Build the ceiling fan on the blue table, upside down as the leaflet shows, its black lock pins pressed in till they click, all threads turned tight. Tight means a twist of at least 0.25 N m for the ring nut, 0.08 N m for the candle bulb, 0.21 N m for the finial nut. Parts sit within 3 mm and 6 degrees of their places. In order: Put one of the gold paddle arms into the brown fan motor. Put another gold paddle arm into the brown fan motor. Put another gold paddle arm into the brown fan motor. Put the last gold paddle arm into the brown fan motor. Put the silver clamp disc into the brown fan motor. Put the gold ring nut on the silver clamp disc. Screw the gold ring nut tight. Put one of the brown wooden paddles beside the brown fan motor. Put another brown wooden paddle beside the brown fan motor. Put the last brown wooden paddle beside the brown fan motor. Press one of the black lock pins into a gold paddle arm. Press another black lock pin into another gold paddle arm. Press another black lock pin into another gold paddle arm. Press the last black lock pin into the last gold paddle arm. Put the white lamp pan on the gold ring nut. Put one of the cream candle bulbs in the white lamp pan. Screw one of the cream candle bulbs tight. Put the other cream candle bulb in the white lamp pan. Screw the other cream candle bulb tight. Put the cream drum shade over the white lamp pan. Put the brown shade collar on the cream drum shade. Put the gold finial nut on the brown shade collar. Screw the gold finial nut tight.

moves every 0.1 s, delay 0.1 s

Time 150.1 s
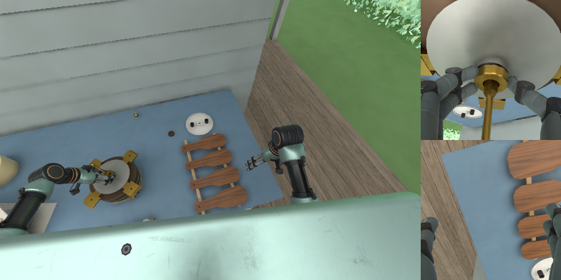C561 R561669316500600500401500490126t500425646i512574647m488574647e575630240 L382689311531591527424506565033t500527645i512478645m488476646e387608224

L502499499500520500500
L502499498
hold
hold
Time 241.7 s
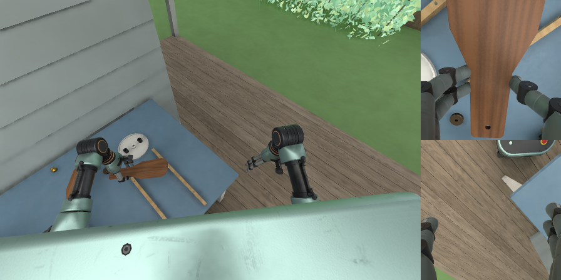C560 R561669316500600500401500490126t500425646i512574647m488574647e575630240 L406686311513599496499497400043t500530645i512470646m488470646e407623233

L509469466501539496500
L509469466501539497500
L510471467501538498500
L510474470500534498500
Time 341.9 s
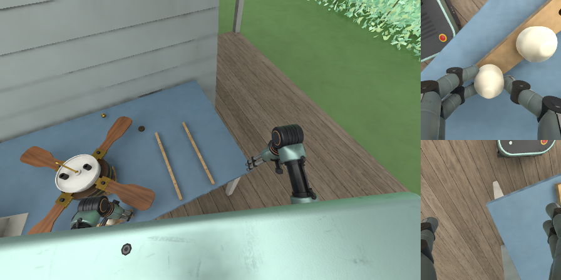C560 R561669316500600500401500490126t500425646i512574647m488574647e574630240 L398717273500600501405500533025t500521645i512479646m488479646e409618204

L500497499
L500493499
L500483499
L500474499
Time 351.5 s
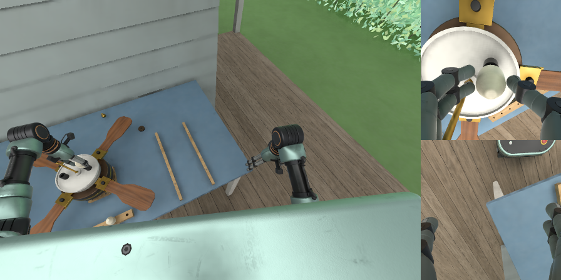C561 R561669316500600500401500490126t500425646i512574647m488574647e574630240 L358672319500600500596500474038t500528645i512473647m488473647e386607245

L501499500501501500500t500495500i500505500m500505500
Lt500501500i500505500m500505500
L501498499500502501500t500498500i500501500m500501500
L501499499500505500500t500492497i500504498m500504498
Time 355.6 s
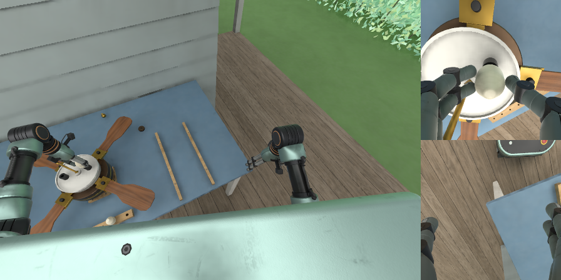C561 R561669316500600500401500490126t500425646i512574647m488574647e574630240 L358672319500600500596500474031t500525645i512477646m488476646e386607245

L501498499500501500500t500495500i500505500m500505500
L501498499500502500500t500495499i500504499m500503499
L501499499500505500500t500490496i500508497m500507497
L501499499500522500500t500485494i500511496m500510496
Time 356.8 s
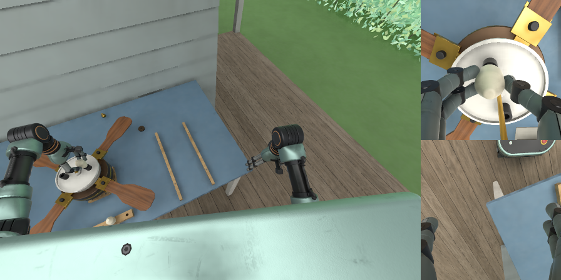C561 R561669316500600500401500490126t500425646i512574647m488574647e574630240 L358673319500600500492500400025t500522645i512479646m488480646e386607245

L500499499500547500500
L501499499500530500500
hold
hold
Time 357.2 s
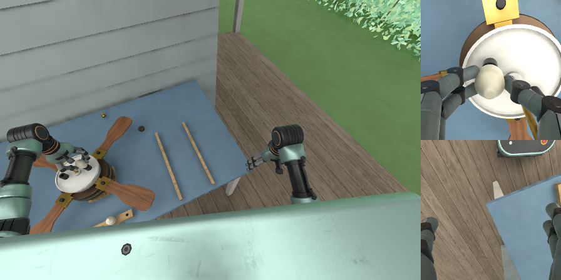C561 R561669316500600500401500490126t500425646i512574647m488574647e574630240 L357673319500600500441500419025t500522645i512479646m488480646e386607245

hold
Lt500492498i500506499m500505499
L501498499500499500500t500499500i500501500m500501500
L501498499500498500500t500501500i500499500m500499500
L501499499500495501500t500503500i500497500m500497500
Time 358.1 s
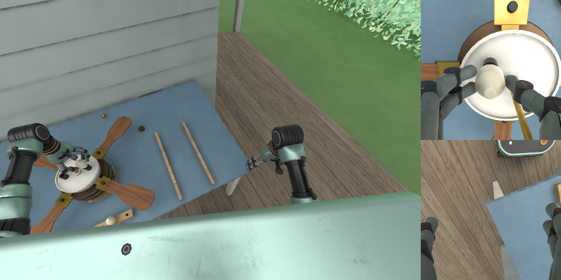C561 R561669316500600500401500490126t500425646i512574647m488574647e574630240 L358673319500600500480500402036t500527646i512474647m488474647e386607245

L501498499500449500500t500501500
L501498499500449500500i500499500
L502499499500449500500
L502499499500450500500
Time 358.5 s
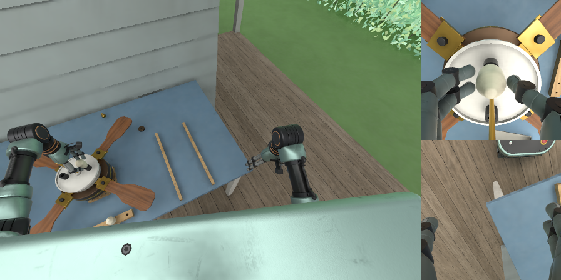C561 R561669316500600500401500490126t500425646i512574647m488574647e574630240 L358673319500600500554500416038t500528646i512473647m488473647e386607245

L501499500500449500500
L501498500500453500500
L501498499500470500500
L501499499501489501500
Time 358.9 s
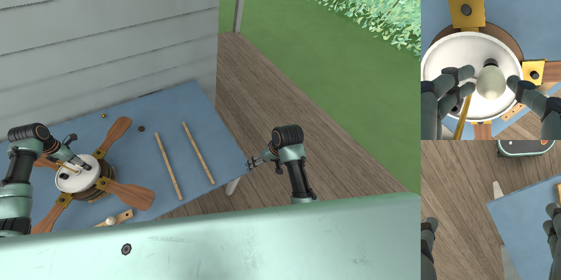C561 R561669316500600500401500490126t500425646i512574647m488574647e574630240 L358673319500600500595500470039t500528646i512472647m488473647e387607245

L501499499
hold
Lt500495500i500505500m500504500
L501499499500501500500t500494500i500506500m500505500
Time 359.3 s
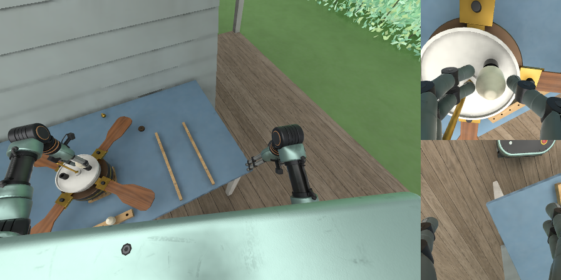C561 R561669316500600500401500490126t500425646i512574647m488574647e574630240 L358673319499600500597501474038t500528646i512473647m488473647e387607245

Lt500494500i500506500m500505500
L500498499500502500500t500499500i500506500m500505500
Lt500497499i500502499m500501500
L500499499500501500500t500491497i500506498m500505498
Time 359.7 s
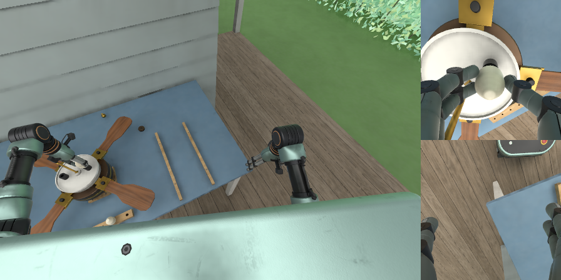C561 R561669316500600500401500490126t500425646i512574647m488574647e574630240 L358673319500600500596500472029t500524646i512479647m488478647e386607245

L501499499500505500500t500484495i500509497m500508497
L501499499500522500500t500483494i500510497m500510497
L501499498500540500500i500511496m500511497
L500499499500549500500i500512496
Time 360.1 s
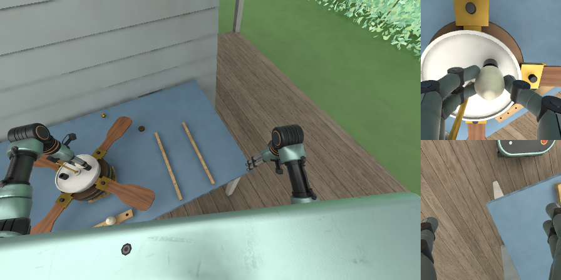C561 R561669316500600500401500490126t500425646i512574647m488574647e574630240 L358673319500600500587500451026t500522645i512479646m488479646e386607245

L500499499500551500500
L500499499500551500500
L500499499500551500500
L500498499500551500500
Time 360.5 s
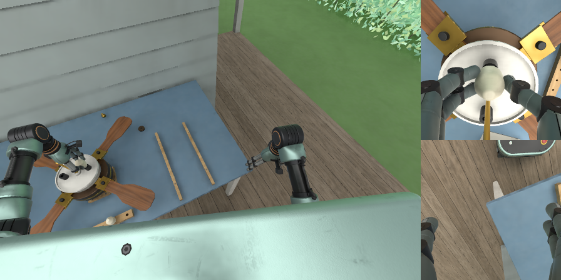C561 R561669316500600500401500490126t500425646i512574647m488574647e574630240 L358673319500600500529500404026t500522645i512480646m488479646e386607245

L500498499500551500500
L500499499500551500500
L501499499500547500500
L501499499500529500500
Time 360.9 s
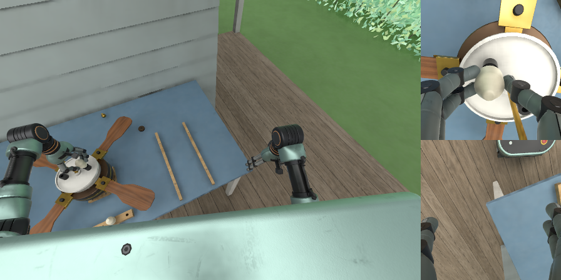C561 R561669316500600500401500490126t500425646i512574647m488574647e574630240 L357673319500600500455500411026t500521645i512479646m488479646e386607245

hold
hold
hold
Lt500492498i500506499m500506499
Lt500501500i500501500m500501500
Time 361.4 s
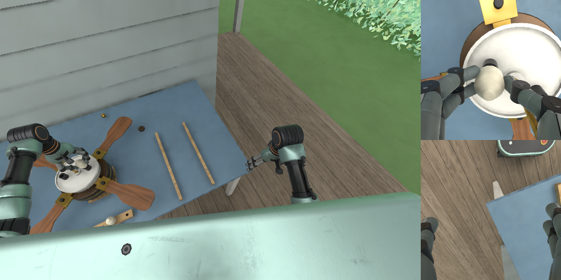C561 R561669316500600500401500490126t500425646i512574647m488574647e574630240 L357673319500600500441500419026t500522645i512479646m488479646e386607245

L501498500500498500500t500502500i500499500m500499500
L501499499500494501500t500502500i500497500m500497500
L501499499500478501500t500503500i500496500m500496500
L501499499500460500500t500504500i500495500m500495500
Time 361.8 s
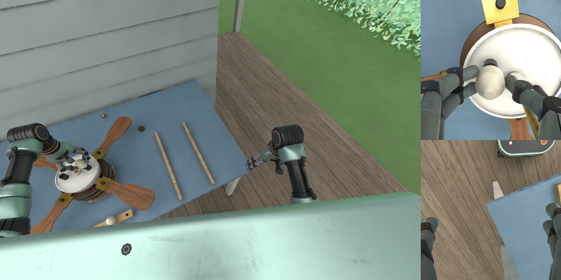C561 R561669316500600500401500490126t500425646i512574647m488574647e574630240 L357673319500600500448500415031t500525646i512477647m488476647e387607245

L501498499500451500500m500497500
L501498499500449500500
L502499499500450500500
L502499499500450500500
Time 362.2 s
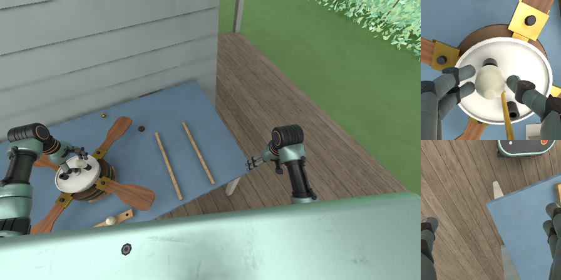C561 R561669316500600500401500490126t500425646i512574647m488574647e574630240 L357673319500600500517500402038t500528646i512473647m488473647e387607245

L501499499500449500500
L501498499500449501500
L501498499500449501500
L501499499501453500500
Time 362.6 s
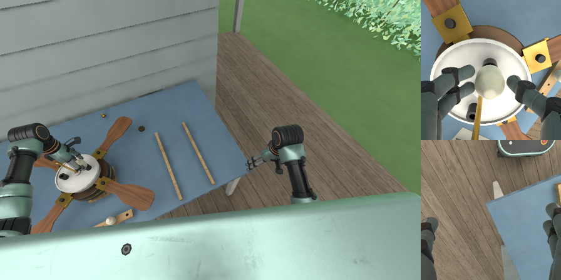C561 R561669316500600500401500490126t500425646i512574647m488574647e574630240 L358673319500600499581500441039t500528646i512473647m488473647e387607245

L501499499501470500500
L501499499500489500500
hold
hold
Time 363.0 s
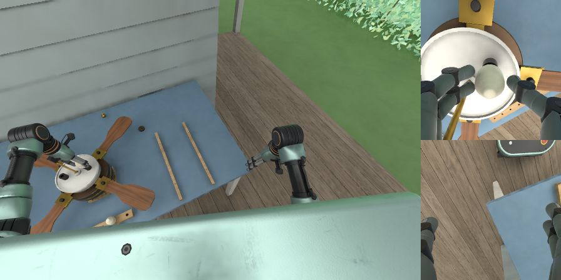C561 R561669316500600500401500490126t500425646i512574647m488574647e574630240 L358673319500600500597500474039t500528646i512473647m488473647e387607245

L501498499500501500500t500495500i500505500m500504500
Lt500494500m500505500
L501498499500501500500t500494500i500505500m500505500
L501498499500502501500t500495500i500505500m500505500
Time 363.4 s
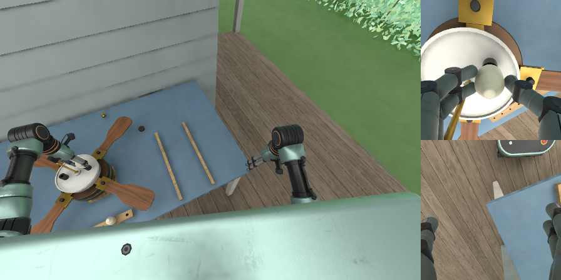C561 R561669316500600500401500490126t500425646i512574647m488574647e574630240 L358673319500600500596500473030t500523646i512477647m488477647e387607245

Lt500497499i500503499m500502499
L501499499500505500500t500491497i500507498m500506498
L501499499500522500500t500486494i500511496m500509497
L501499499501540500500t500485494i500512496m500510497
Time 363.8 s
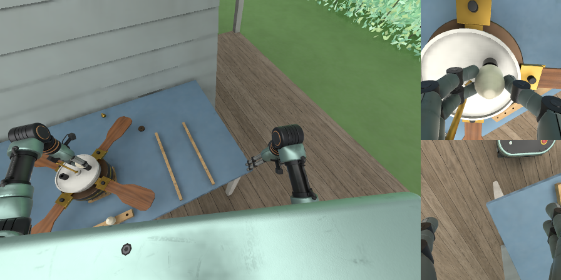C561 R561669316500600500401500490126t500425646i512574647m488574647e574630240 L358673319500600499591500458026t500522645i512478647m488479646e387607245

L501499499500548500500t500484494i500513496m500511497
L501498499500551500500t500485495
L501499499500551500500
L500499499500550500500
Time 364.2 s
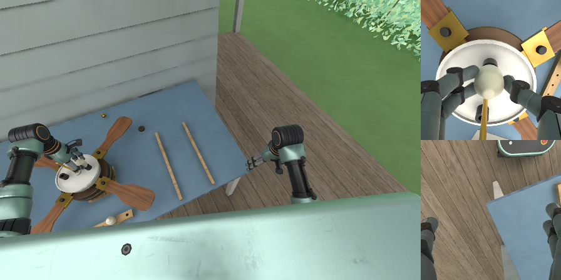C561 R561669316500600500401500490126t500425646i512574647m488574647e575630240 L358673319500600500538500408025t500521645i512478647m488479646e387607245

L500499499500550500500
L500498499500551500500
L501499499500550500500
L501499500500547500500
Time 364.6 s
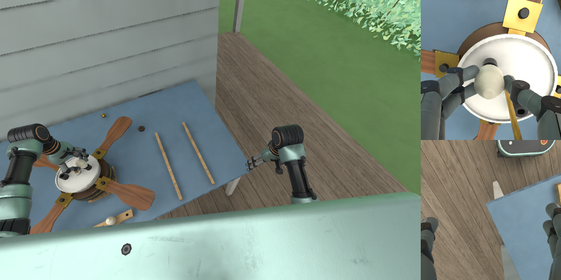C561 R561669316500600500401500490126t500425646i512574647m488574647e575630240 L358673319500600500463500407025t500521645i512478647m488479646e387607245

L501499499500529500500
L501498499500511500500
hold
hold
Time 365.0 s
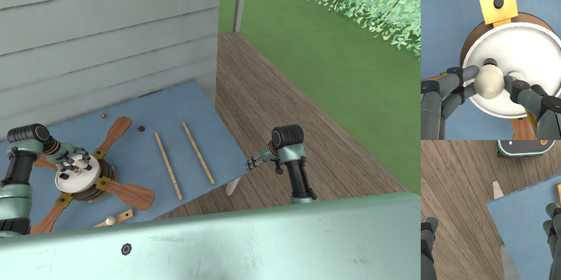C561 R561669316500600500401500490126t500425646i512574647m488574647e575630240 L357673319500600500441500420025t500521645i512478647m488479646e387607245

Lt500492497i500506498m500505498
L501498500500499500500t500499500i500500501m500500501
L501499499500498500500t500501500i500498500m500498500
L501499499500494500500t500502500i500497500m500497500
L501499499500478500500t500503499i500496499m500496499
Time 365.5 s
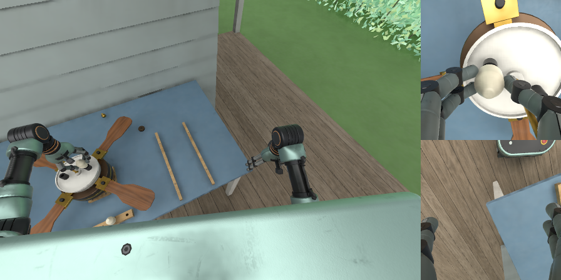C561 R561669316500600500401500490126t500425646i512574647m488574647e574630240 L357673319500600500444500417030t500523646i512476647m488477647e386607245

L501499499500460500500t500505500i500496500m500496500
L502499499500451501500t500505500
L502498499500449501500t500503500
L502498499500449500500m500499500
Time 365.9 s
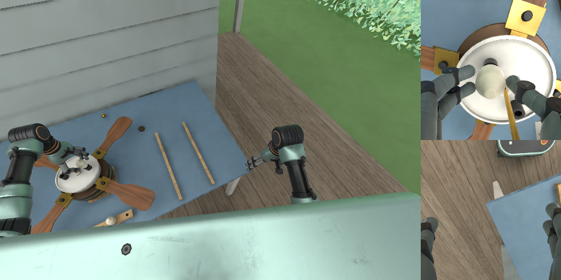C561 R561669316500600500401500490126t500425646i512574647m488574647e575630240 L358673319500600500508500400038t500528645i512473647m488474646e387607245

L501499499500449500500
L501499499500448500500
L501499499500449500500
L501498499501449500500
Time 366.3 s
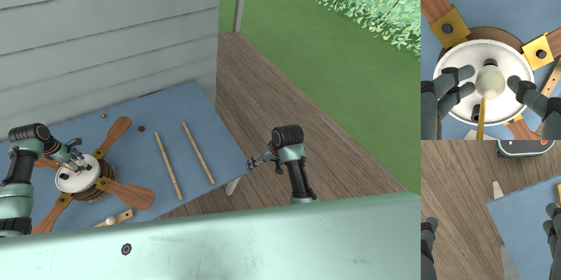C561 R561669316500600500401500490126t500425646i512574647m488574647e574630240 L358673319500600499575500434039t500529645i512473647m488473646e387607245

L501498499501453500500
L501499499500471500500
hold
hold
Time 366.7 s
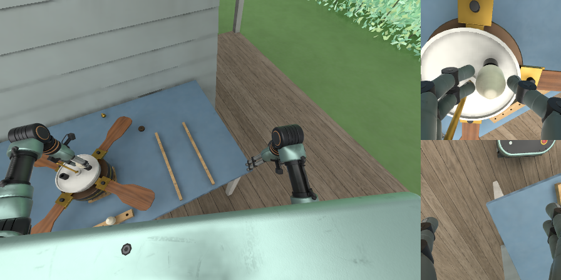C561 R561669316500600500401500490126t500425646i512574647m488574647e574630240 L358673319500600500596500473039t500529645i512473647m488473646e387607245

hold
L501498499t500496500i500506500m500505500
hold
L501498499500501501500t500496500i500506500
L501499499t500496500i500505500m500505500
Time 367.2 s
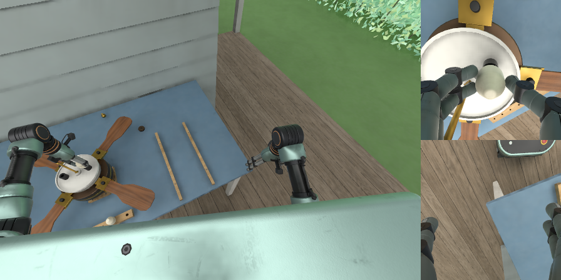C561 R561669316500600500401500490126t500425646i512574647m488574647e574630240 L358673319500600500596500473031t500525645i512478647m488477646e387607245

L501499499500501500500t500496500
L501499499500505500500t500498500i500503499m500501500
L501499499500522500500t500492497i500507497m500505498
L501499498500540500500t500486495i500511496m500509497
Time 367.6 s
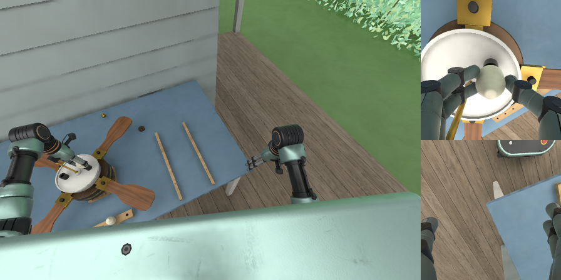C561 R561669316500600500401500490126t500425646i512574647m488574647e574630240 L358673319500600500591500459027t500524645i512479647m488479646e387607245

L500499498500550500500t500485495i500512496m500510497
L500499499500551500500i500513496m500511497
L500499499500550500500
L500499499500551500500m500510497
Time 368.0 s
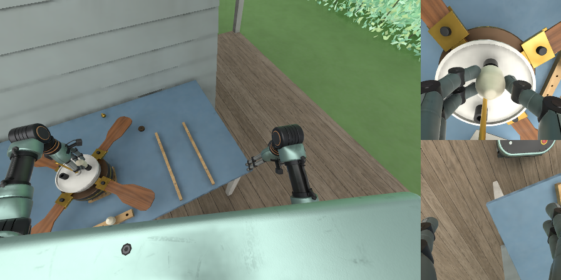C561 R561669316500600500401500490126t500425646i512574647m488574647e574630240 L358673319500600500539500408026t500523645i512480646m488480646e387607245

L500499499500552500500i500512496
L500499499500550500500
L500499499500551500500
L500499499500547500500
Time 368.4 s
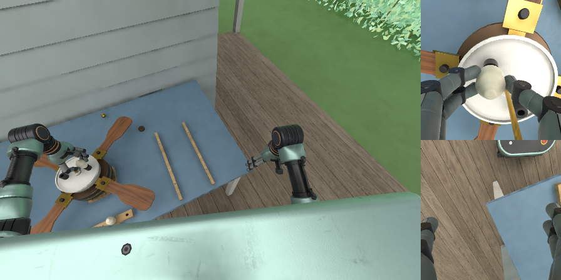C561 R561669316500600500401500490126t500425646i512574647m488574647e574630240 L358673319500600500464500407026t500523645i512480646m488480646e386607245

L500499500500530500500
hold
hold
hold
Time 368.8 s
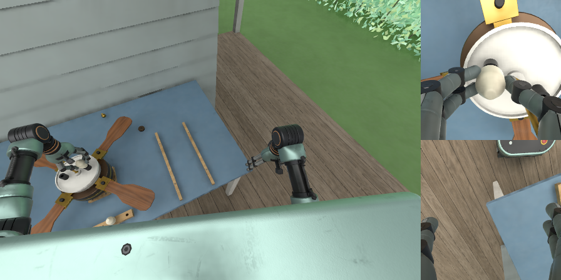C561 R561669316500600500401500490126t500425646i512574647m488574647e574630240 L357673319500600500441500419026t500523645i512480646m488480646e387607245

Lt500493498i500506499m500505499
Lt500499500i500501500m500501500
L501499499500498500500t500501500i500499500m500499500
L501499499500494500500t500503500i500497500m500497500
L501499498500478500500t500503500i500496500m500496500
L501499498500460500500t500504500i500494500m500495500
